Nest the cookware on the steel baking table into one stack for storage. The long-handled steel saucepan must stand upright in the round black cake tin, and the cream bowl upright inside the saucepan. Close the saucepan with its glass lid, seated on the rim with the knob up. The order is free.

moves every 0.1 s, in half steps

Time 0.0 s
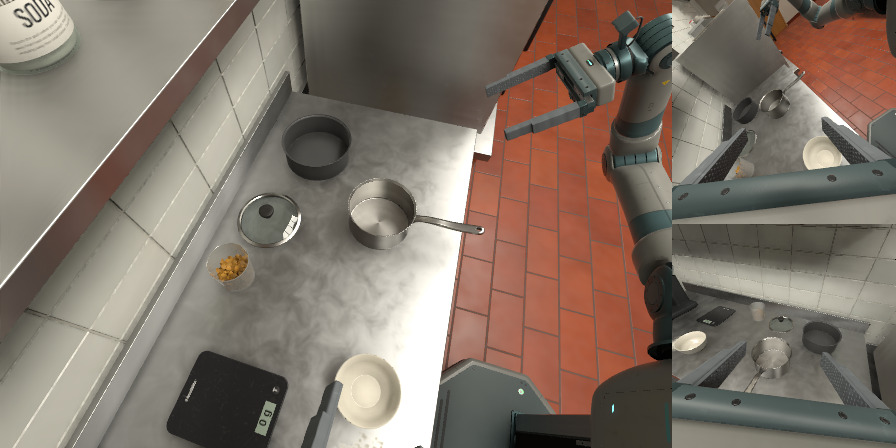C560 R580622382413549494499510599128e680663383 L512622248525553581575543449128e507653141

R503498497 L503498497
R503494497 L503494497
R503482497e500484500 L503484497e499486502
R503466497e500468500 L503468497e499470502
R503450497e499452502 L503452497e499454502
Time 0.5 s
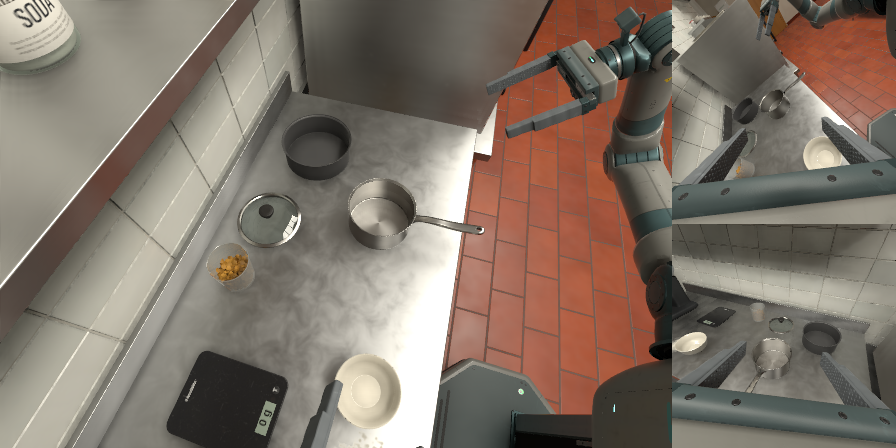C560 R580620382413549494499510599128e680661383 L512620248525553581575543449128e507650141

R503438497e496440505 L503438497e496444505
R501438496e496440505 L501438496e496444505
R500444497e499446502 L500446497e499450504
R500446497e500448500 L501448498e502450501
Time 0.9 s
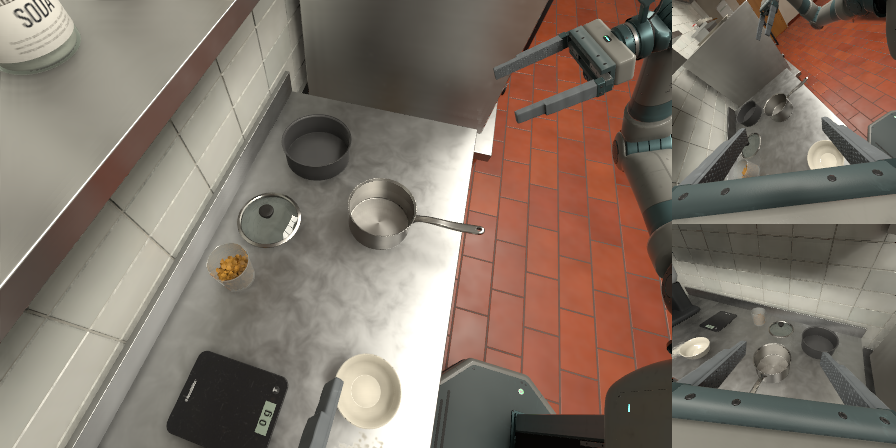C560 R580610382413550494499510599128e679651384 L512610248525553581575543449128e506641142

R503444497e500444500 L503446497e500448500
R503446497e500446500 L503446497e500448500
R503446497e500446500 L503446497e500450500
R501444496e500444500 L503444497e500448503
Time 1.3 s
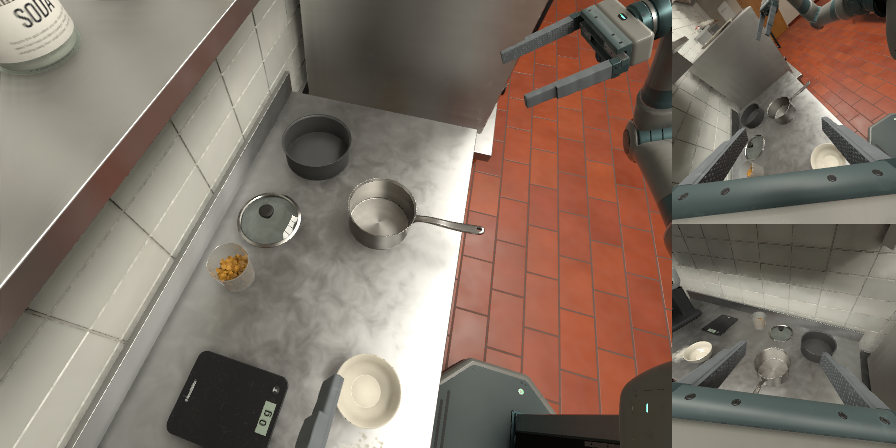C560 R580602382413550494499510599128e679642384 L512601248525553581575543449128e506632142

R501442496e500444500 L503444497e500448503
R503444497e500444500 L501446496e500448500
R503450497e501452498 L501452496e501454498
R503462497e503462497 L501464496e503464497
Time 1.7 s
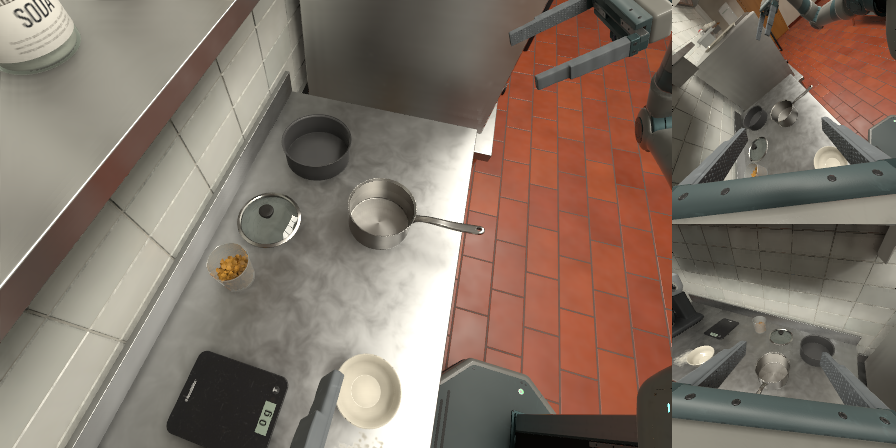C560 R580592382413549494499510599128e680633384 L512592248525553581575543449128e506623142

L503480497
hold
hold
hold
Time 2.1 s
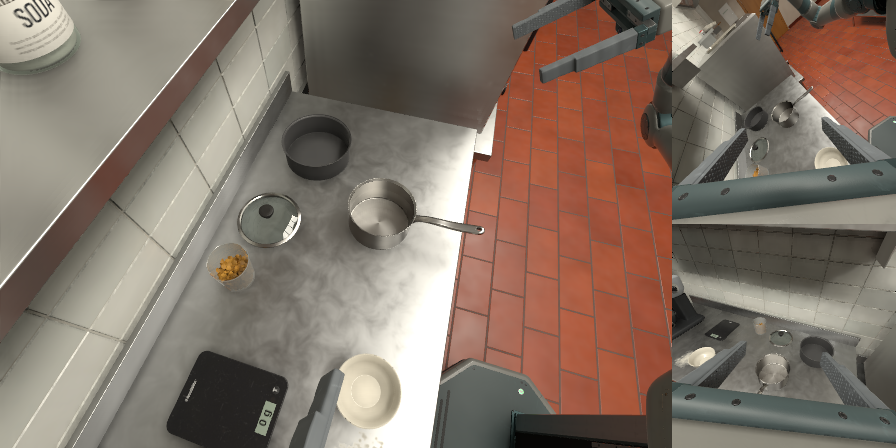C560 R580590382413549494499510599128e680631383 L512590248525553581575543449128e507620141

hold
hold
R494512498500502500496
R484532497500504497486
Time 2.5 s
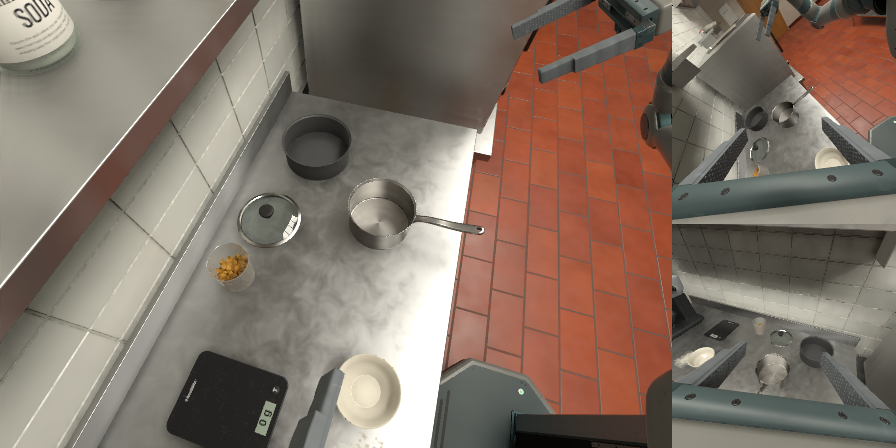C560 R580591382413549495500510599115e680631383 L512590248525553581575543449128e507620141

R467562499499508494500
R454584499498510493489
R444602499496514492500
R440612500495514491489
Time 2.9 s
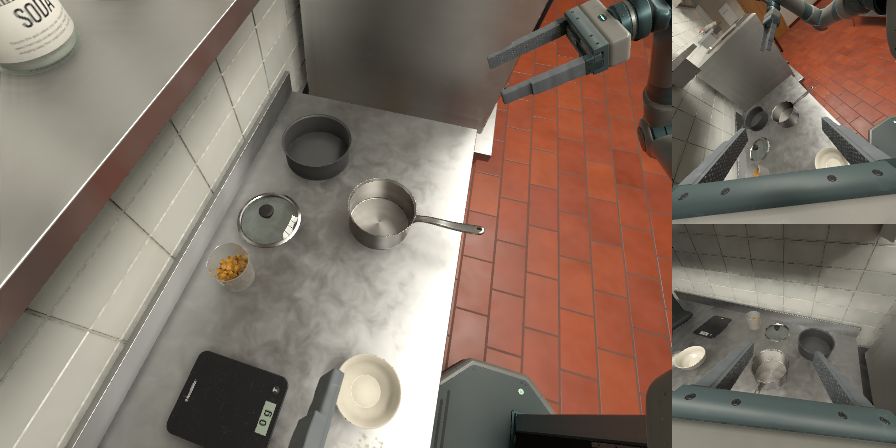C560 R572606383415553499507512599092e681636381 L512590248525553581575543449128e507620141

R439616499495514491500e514518486
R439618499496514492490
R439618499496516492500
R439618499496516492489
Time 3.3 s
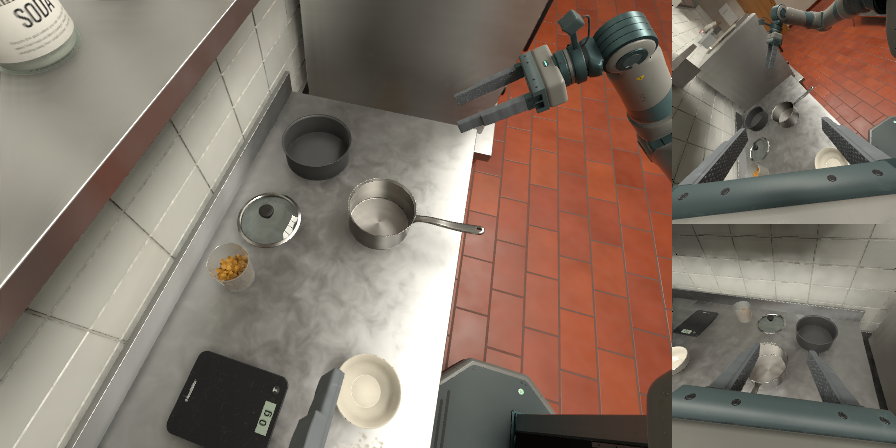C560 R561627383419558505516514598071e683639379 L512590248525553581575543449128e507620141

R438618501495516491500
R438618501495514491489e486484514
R438616501495514491500e476476519
R439618499495514491492e468474523
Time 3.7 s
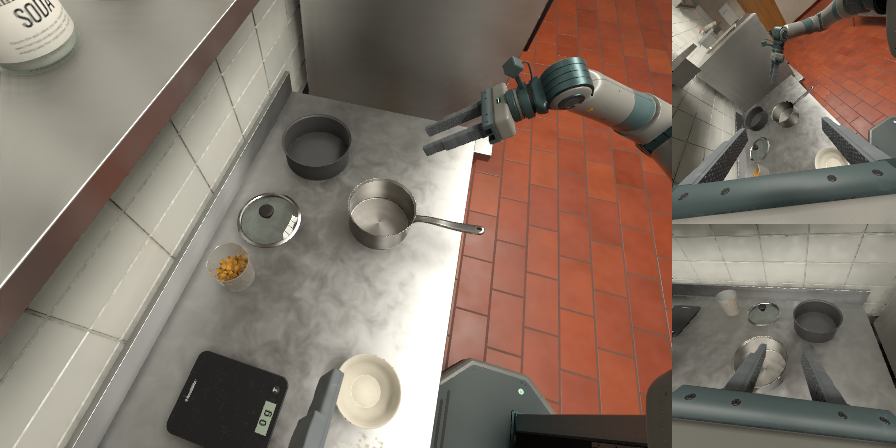C560 R549647384423563510525516595052e681637380 L512590248525553581575543449128e507620141

R442616499495514493500e462482521
R445616501497512495500
R455610502498510496500
R462602502
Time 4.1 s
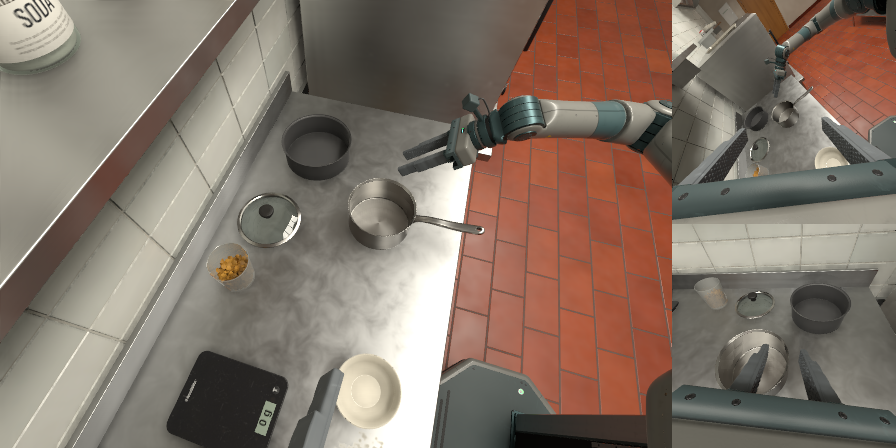C560 R540667384426566513532517593052e674636383 L512590248525553581575543449128e507620141

R473584501498504499500
R482562500500502500497
R492534501500500500500
hold
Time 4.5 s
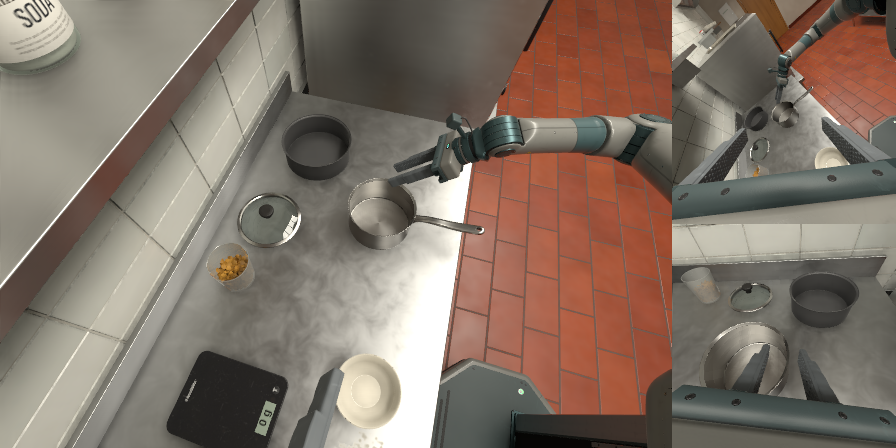C560 R537678385426566514533518593049e671643381 L512590248525553581575543449128e507620141

hold
hold
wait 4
R504494495
hold
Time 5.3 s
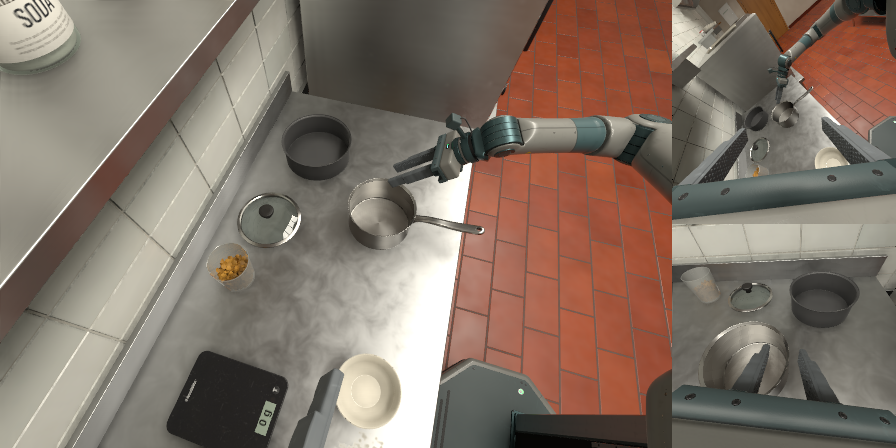C560 R537678385426566513533518593049e671643381 L512590248525553581575543449128e507620141

hold
hold
R494510501
R487524503499500502497
R477544502
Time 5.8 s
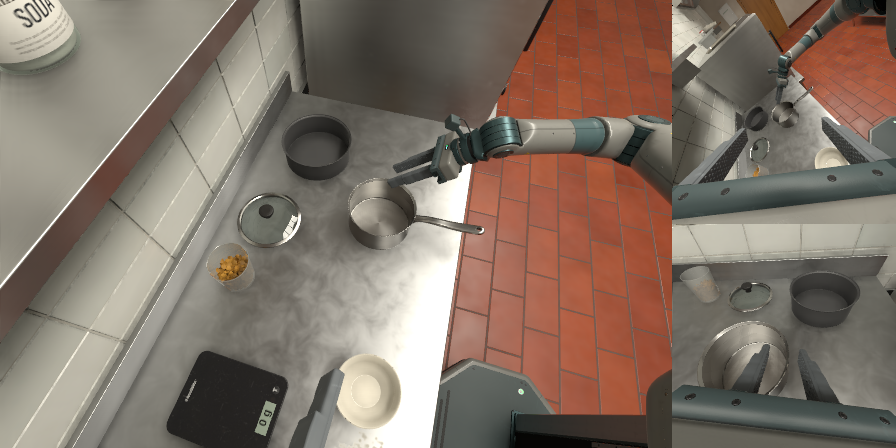C560 R536679385426566513533518593047e670644381 L512590248525553581575543449128e507620141

R472552503
R472554503
R476546504e473532488
R483534502
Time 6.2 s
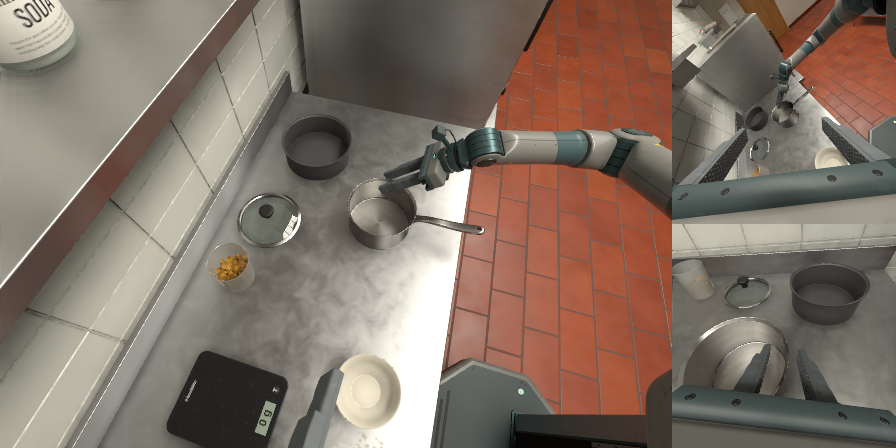C560 R531689386426566513533518593046e666651378 L512590248525553581575543449128e507620141

R488524498500500500497
R494512498
hold
hold
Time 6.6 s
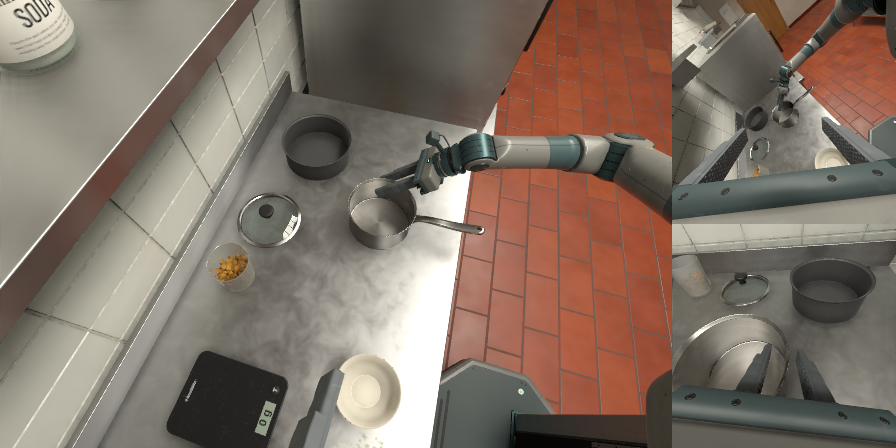C560 R529692386426566513533519593043e664653377 L512590248525553581575543449128e507620141

hold
R501498498500500500460
R501498498500500500460
R501496498500500500486
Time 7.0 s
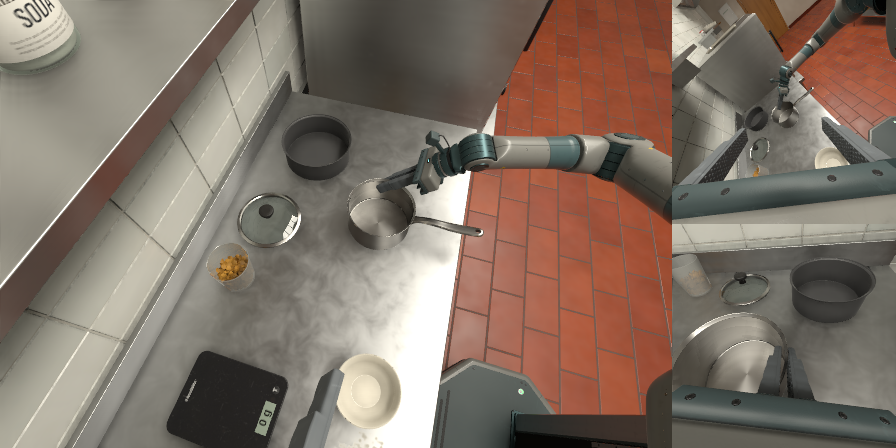C560 R529692386426566513533518593010e664653377 L512590248525553581575543449128e507620141

hold
hold
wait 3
R503480497
R503458497
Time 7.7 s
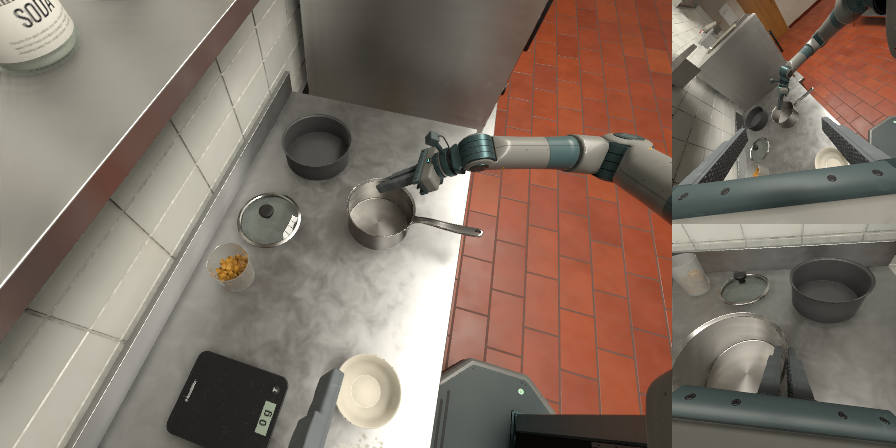C560 R529692386426566514533517593010e664653377 L512590248525553581575543449128e507620141

R503424497
R501396498
R495374506494500501500
R487372523496506502500
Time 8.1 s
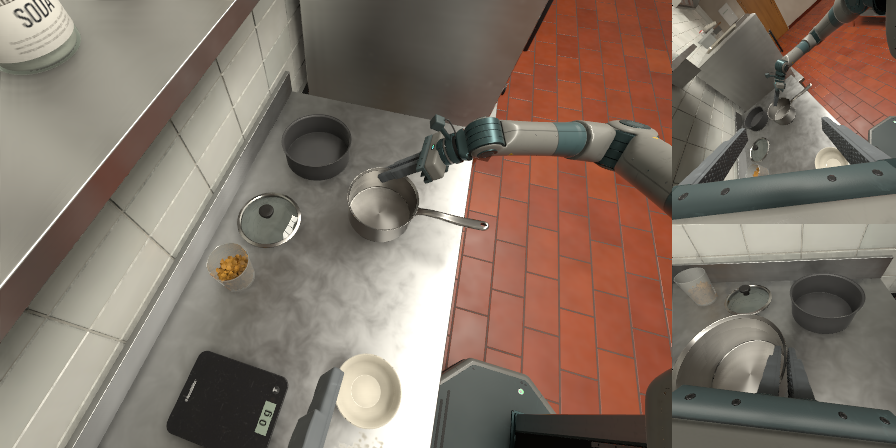C560 R529678387427567514533517593011e663646382 L512590248525553581575543449128e507620141

R466388547496510502500
R451414573497514503500
R437446593499518502500
R431472604499520502500
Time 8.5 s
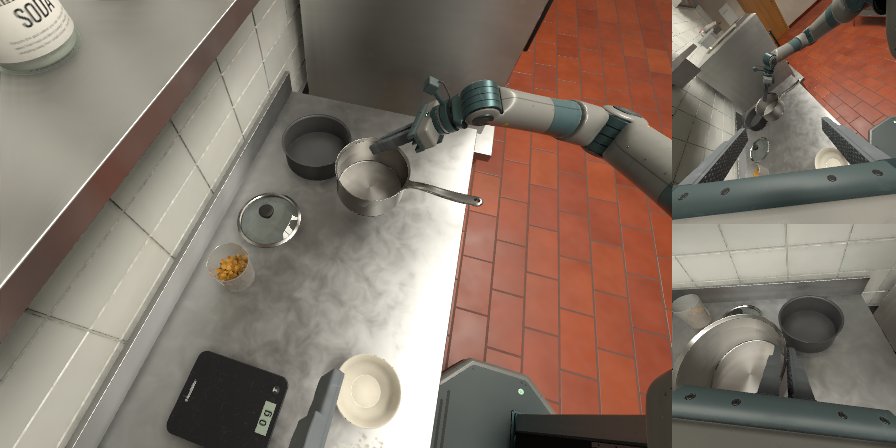C560 R522663398428566519540518590011e652641385 L512590248525553581575543449128e507620141

R431488601497522500500
R436492595496520502500
R451494573497516503500
R465494552497510503500
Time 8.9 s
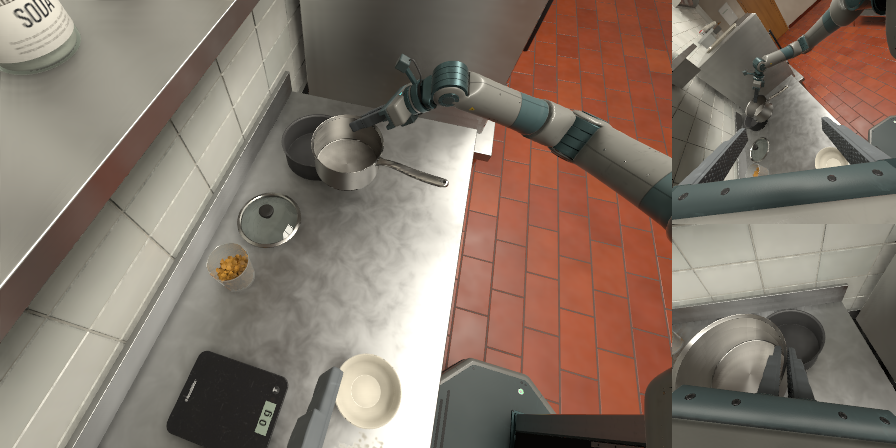C560 R510662415431567527550518585011e637644384 L512590248525553581575543449128e507620141

R484494526499506502500
hold
R501494498
R501494496496500502500
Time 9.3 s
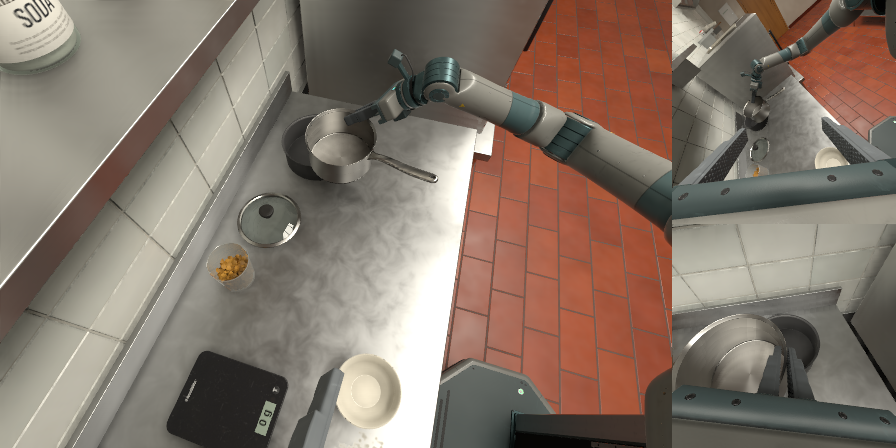C560 R508662419431566529552517584011e634645384 L512590248525553581575543449128e507620141

hold
hold
R492494509496502502500
R484494526493506502500
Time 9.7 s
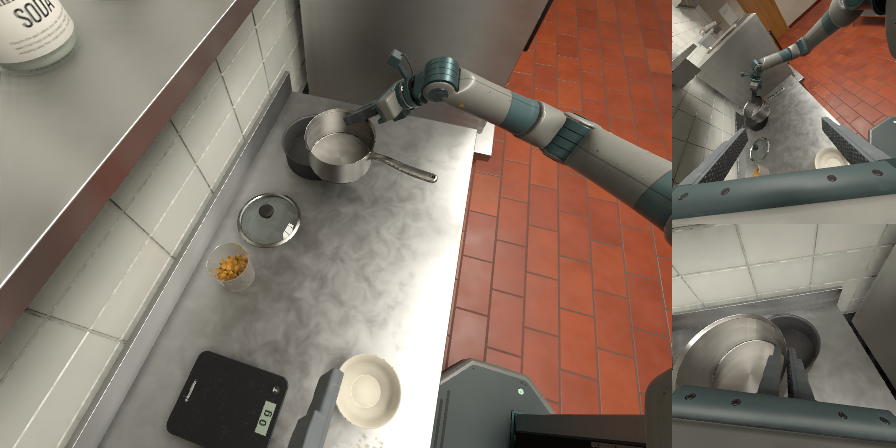C560 R507662420431566529552518583011e633645384 L512590248525553581575543449128e507620141

R467494550492510501500
R454494569490514500500
R444492581490516500500
R440494586489516501500
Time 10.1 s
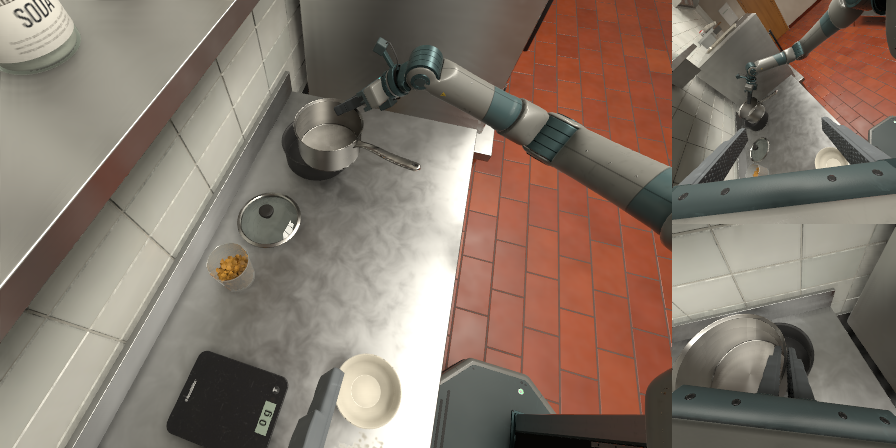C560 R500662431434568531558521579011e621643383 L512590248525553581575543449128e507620141

R444506581489516501500
R453522570490514502500
R469546544
R485560521
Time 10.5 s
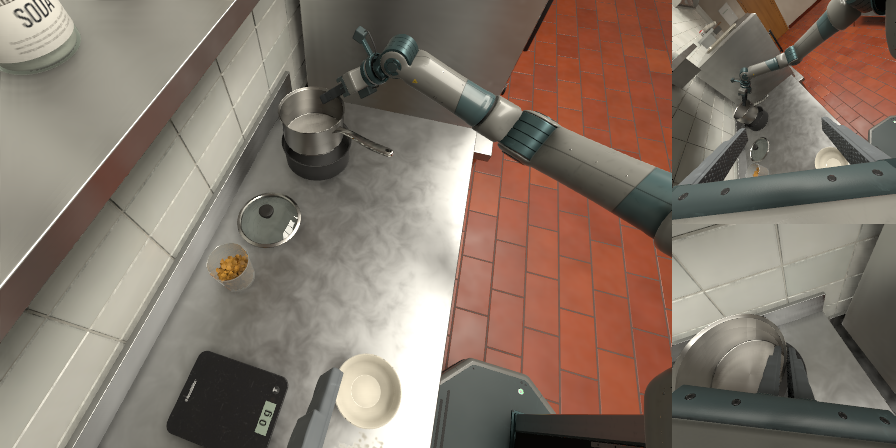C560 R491666444436569533564525573011e606639379 L512590248525553581575543449128e507620141

R499570504497502500500
R504572498
R505574494
R504570493
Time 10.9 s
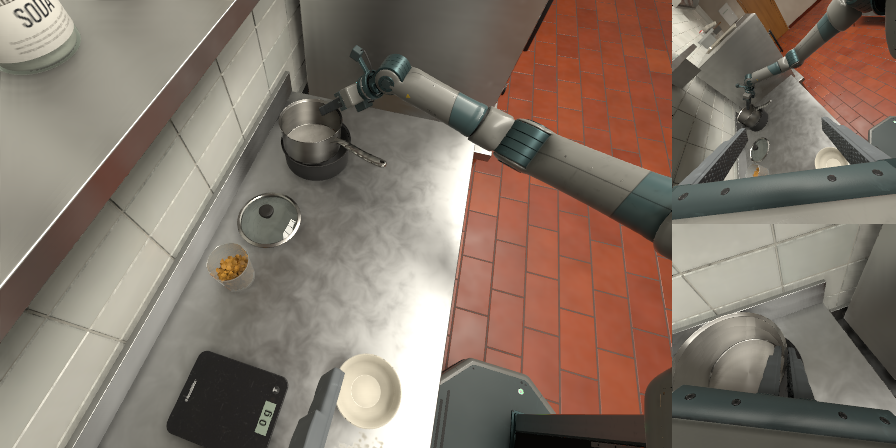C560 R490678445436569533565524572010e605644377 L512590248525553581575543449128e507620141

R502558494
R502542494
R504528495
R505520494
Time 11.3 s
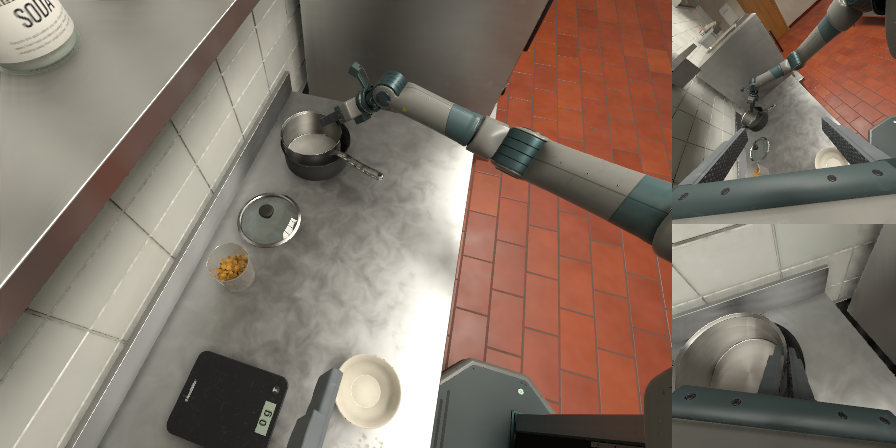C560 R490689445437570534565524572010e604647375 L512590248525553581575542449128e507620141

R504510495
R504502495
hold
hold
hold
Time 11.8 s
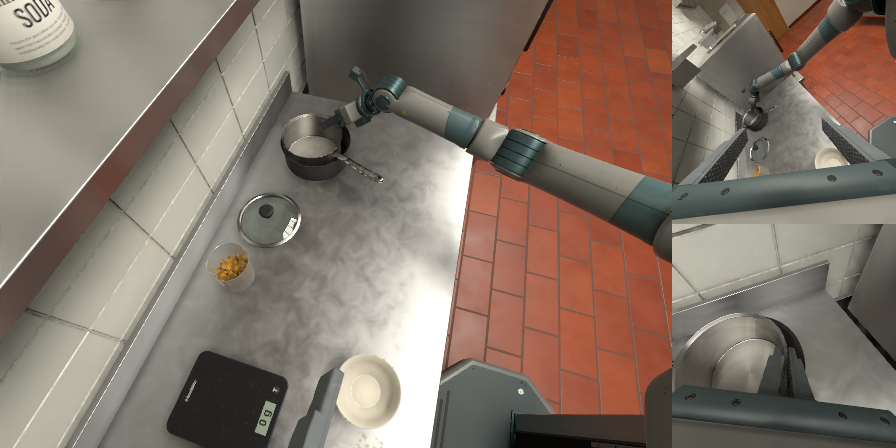C560 R490691445437570534565524572010e604647375 L512590248525553581575543449128e507620141

R503496497500500500510
R503496497500500500508
hold
R503498497
hold
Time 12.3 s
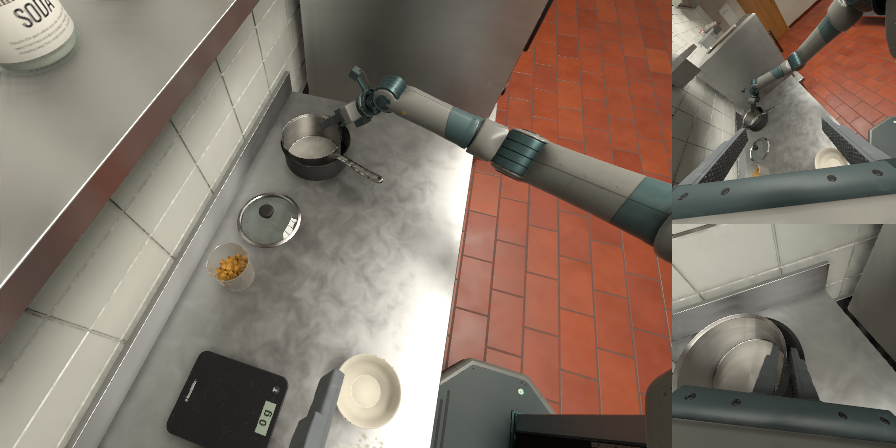C560 R490691445436569534565524572018e604647375 L512590248525553581575543449128e507620141

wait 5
R503496497
hold
hold
hold
R513484490
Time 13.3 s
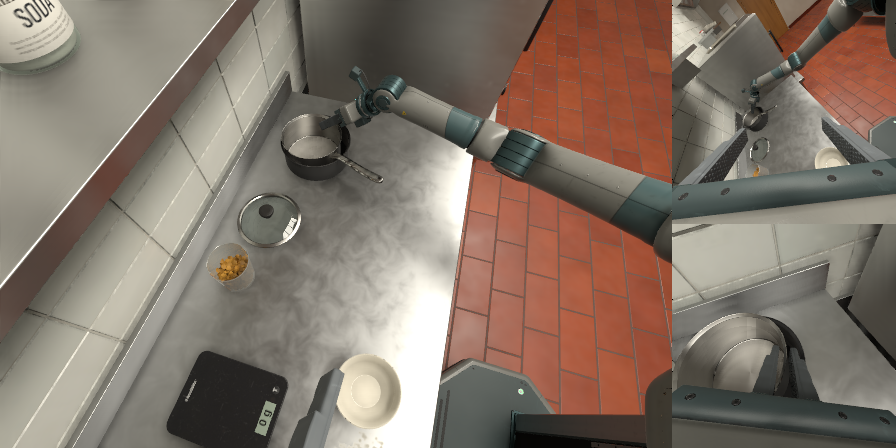C560 R490691445437570534565524572018e604647375 L512590248525553581575543449128e507620141

R527468483
R545450477
R555434470e563504521
R559414468
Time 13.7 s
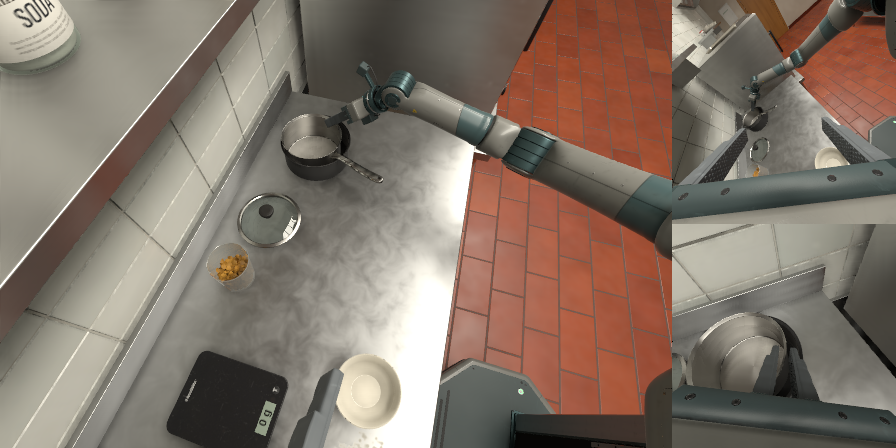C560 R496685442437570534565524572018e613648378 L512590248525553581575543449128e507620141

R555396465499498502500
R543398445499492502500
R529416418499482502504
R514450388499472502500
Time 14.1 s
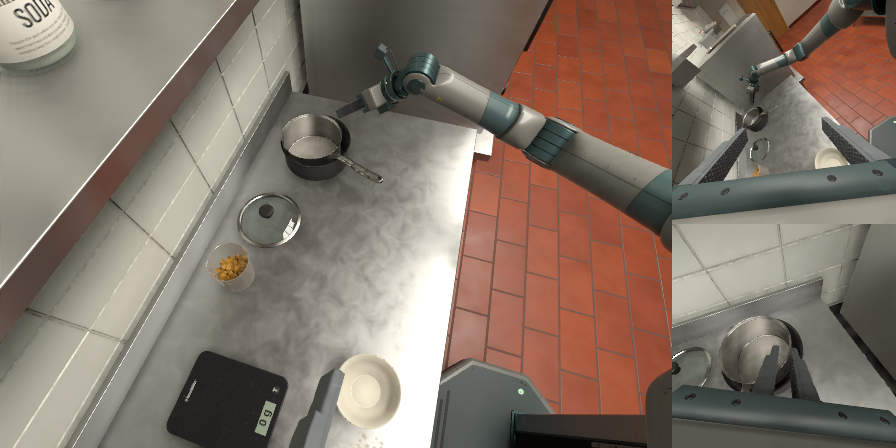C560 R504669433435569532562525574022e624646382 L512590248525553581575543449128e507620141

R507478369499466502500
R502496355499462502500
R502502352499460502505
R502504349499460502500
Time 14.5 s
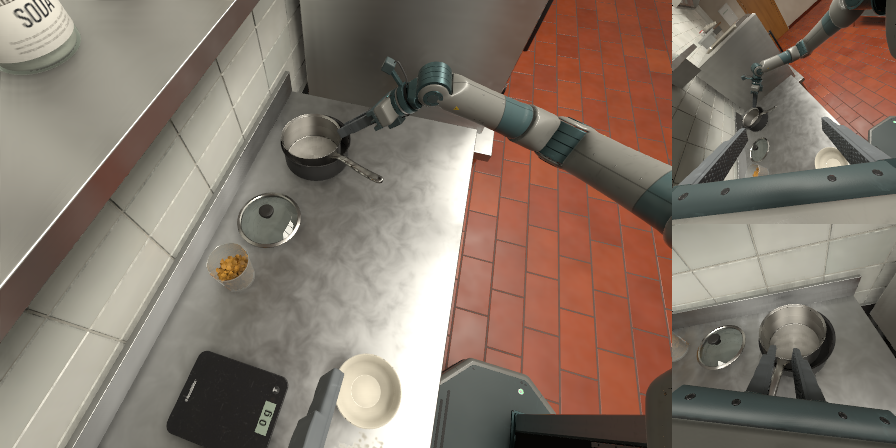C560 R504667411429568518546525585027e632647383 L512590248525553581575543449128e507620141

R502506349499460502500
R503506348499460502500
R503504350499460502505
R505504349497460500500
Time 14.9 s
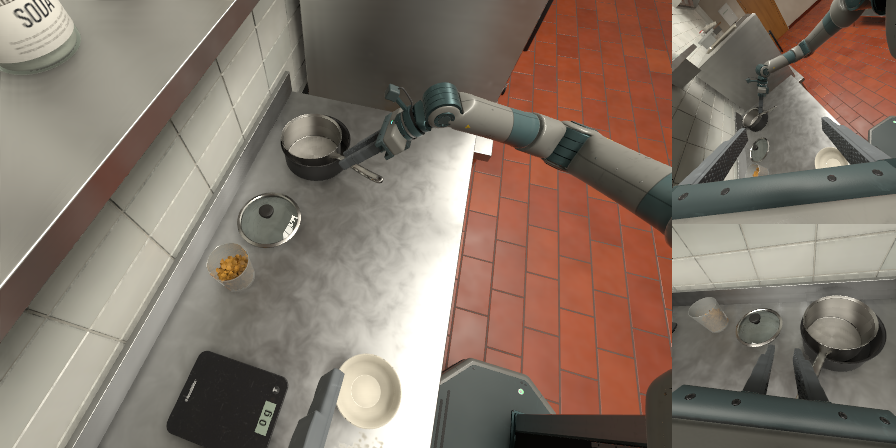C560 R504668386426568502525525593032e635649382 L512590248525553581575543449128e507620141

R505504349497460500503e487526484
R505504349497460500500
R505506349497460503500
R505504352497462503500
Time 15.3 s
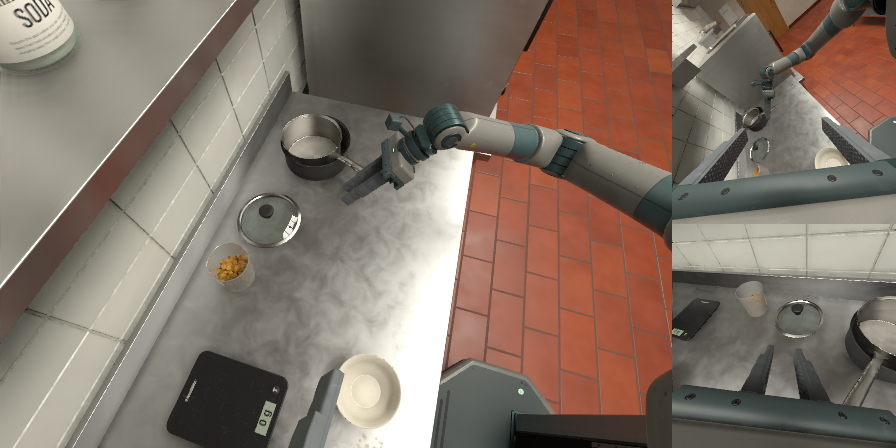C560 R505669361428567484503526596035e633653379 L512590248525553581575543449128e507620141

R506504353499462502505
R508504351497462500500
R508504351497460500500
R509504353497460500500
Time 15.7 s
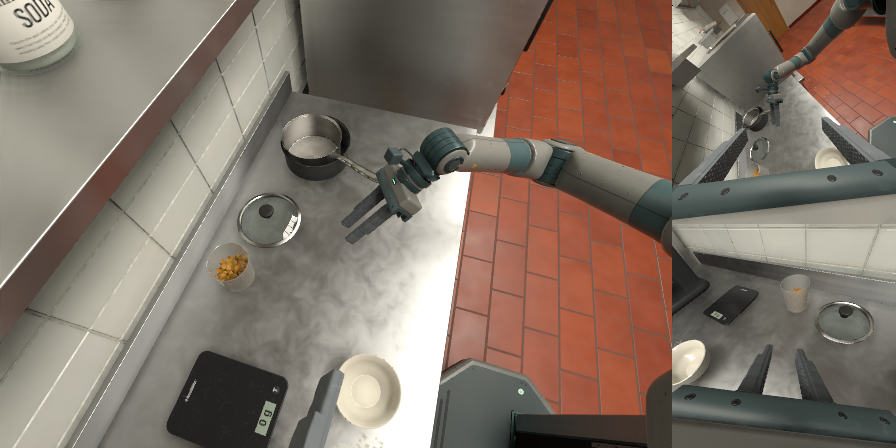C560 R505670336433567468482527595040e628657376 L512590248525553581575543449128e507620141

R509504353499460502505
R510502355499462502500
R511504354497462500500
R511504354497462500500
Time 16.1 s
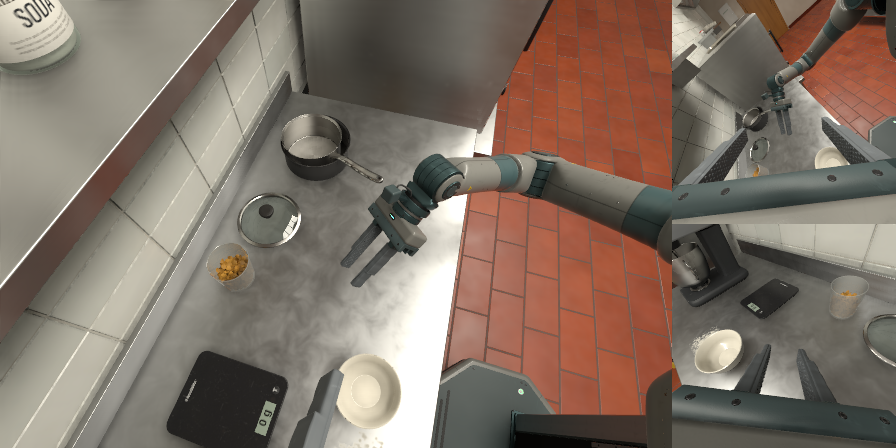C560 R506671311441566453460527588045e618662371 L512590248525553581575543449128e507620141

R511506354497462500504
R511510357497462500500
R509518365497464500500
R504542387499472502500
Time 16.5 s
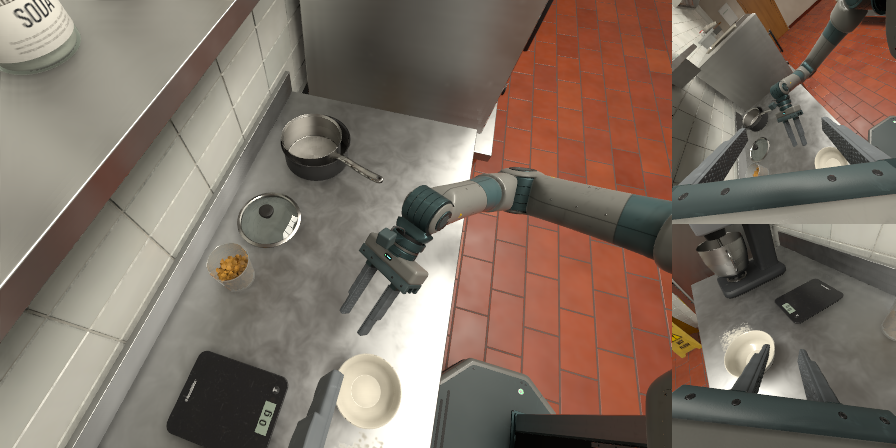C560 R508673286453565440442528576049e607666363 L512590248525553581575543449128e507620141

R498562413499480502500
R495568447
R494556472
R497534487
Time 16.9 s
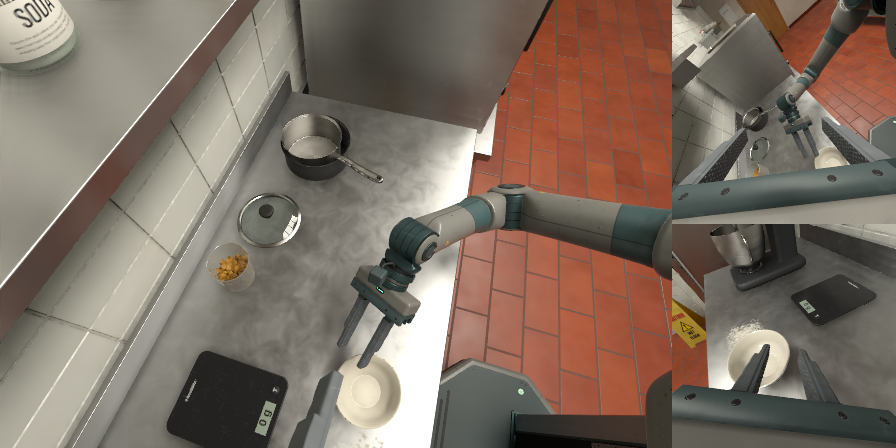C560 R507683275458565436435529571049e604672356 L512590248525553581575543449128e507620141

R501516496
hold
hold
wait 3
R500498503
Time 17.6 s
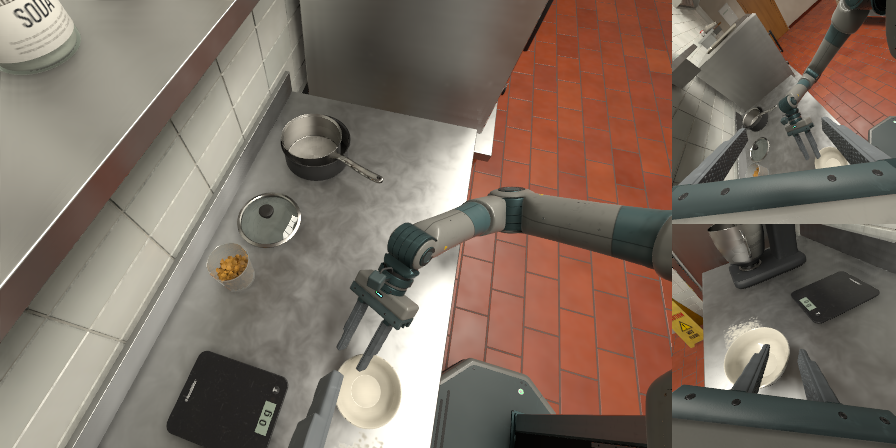C560 R506686274458564436435529571049e605673355 L512590248525553581575543449128e507620141

hold
hold
hold
R496514492
R491530482500500500495
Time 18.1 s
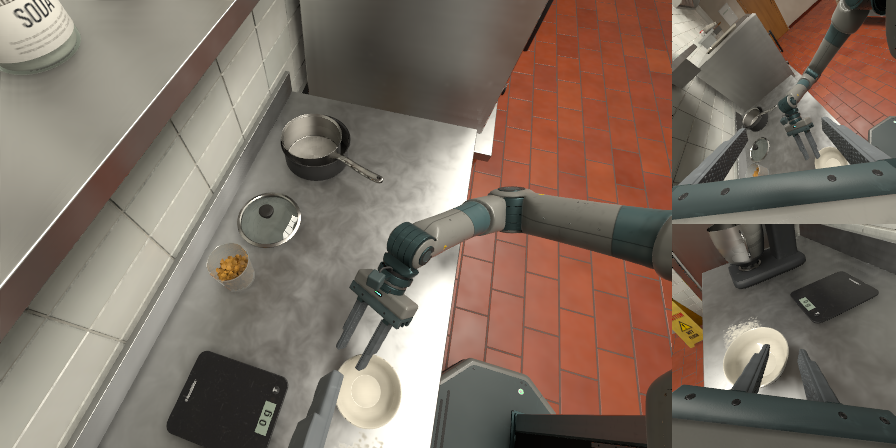C560 R506686274458564436436528571049e604673355 L512590248525553581575543449128e507620141

R487546471
R484550469501500498500
R486544473
R490532481
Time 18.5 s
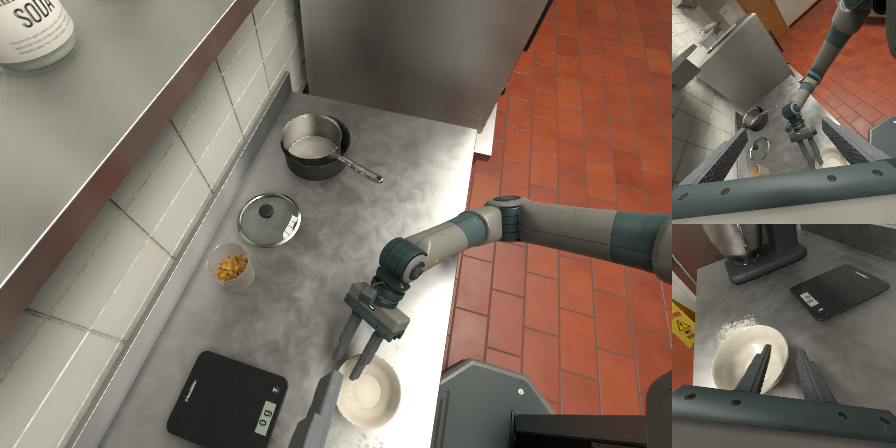C560 R503694270459565436436529571044e603676350 L512590248525553581575543449128e507620141

R496516489
hold
hold
R503498500500500500460
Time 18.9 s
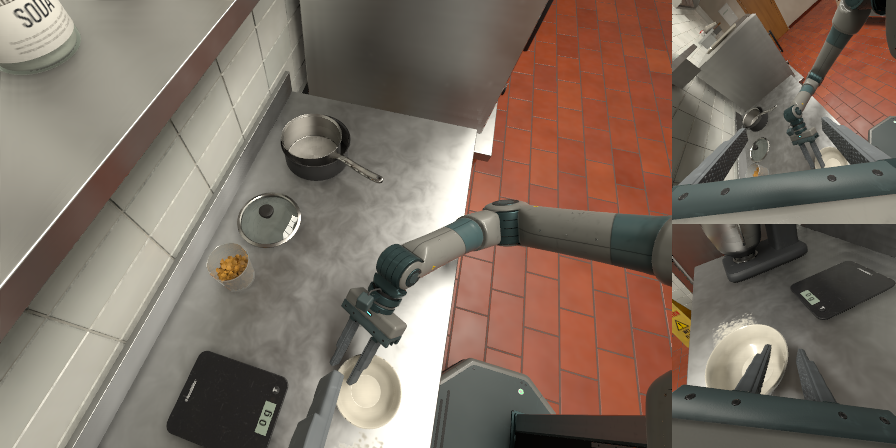C560 R502697268459565436436529571044e603677349 L512590248525553581575543449128e507620141

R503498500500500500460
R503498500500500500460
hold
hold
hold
